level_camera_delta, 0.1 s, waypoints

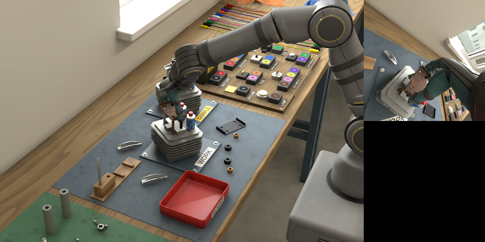R -12 748 1189, 11 99 5, -47 0 89, 74, tips 13 -4 104, 18 83 105, 4 84 105. Base. Camera 887, 1 55 83, 100 -2 0

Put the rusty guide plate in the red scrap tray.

R502462495500500500485t501526500i499483501m500492500
